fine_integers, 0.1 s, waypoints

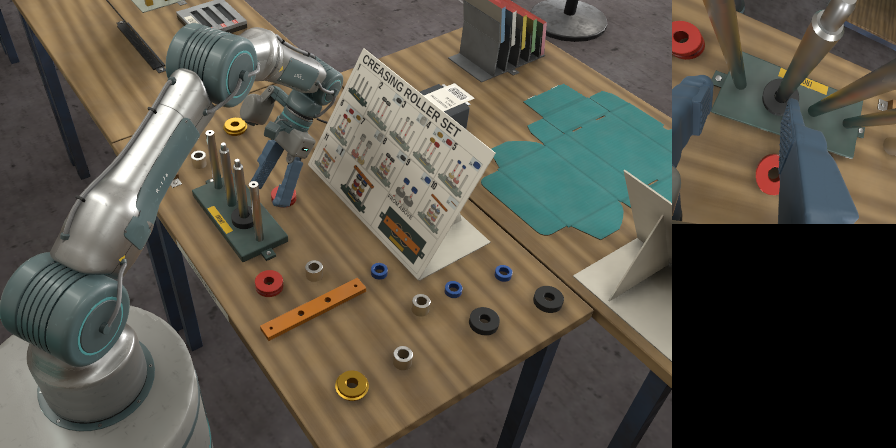R 535 225 100, -61 10 -79, 12 99 3, 68. Base. Camera -122 -680 1111, 49 50 -71, 72 -70 0
53528,22461,10037,-1394,-24731,-910,6757,0,0,0

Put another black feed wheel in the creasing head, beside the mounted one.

53637,19439,10226,-156,-25212,-845,6757,1,5,2
